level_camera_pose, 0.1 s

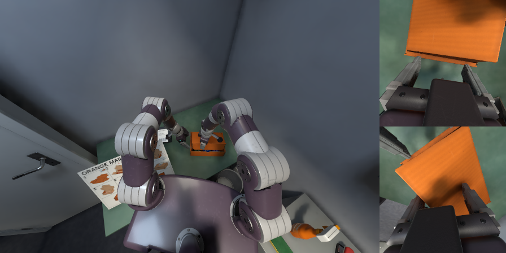R 101 756 416, 1 100 9, 36 -9 93, 84. L -9 800 447, 47 88 -1, -2 0 -100, 94. Base. Head 12 54. Camera 1664, 0 81 58, 100 0 0
R525689354501600509536491593084 L498700362547588499498500400094 B500500500 E500500

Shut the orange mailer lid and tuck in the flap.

R526692353500600508537492593084 L498702361545589500498501400094
